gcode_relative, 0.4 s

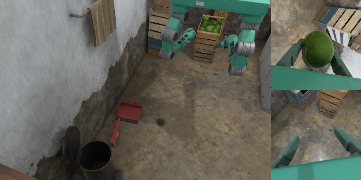R 391 -118 628, 62 36 -69, 64 -75 19, 104. L 394 230 612, 63 30 -72, 65 31 70, 72. Base. Camera -1528 -14 1758, 66 27 -70, 36 -93 -1

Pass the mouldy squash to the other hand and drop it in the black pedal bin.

T2 G91 G1 X0.0 Y0.0 Z0.0 A0.0 B0.0 C0.0 S62.2
M100 (base) -65.1 -4.1 -0.1
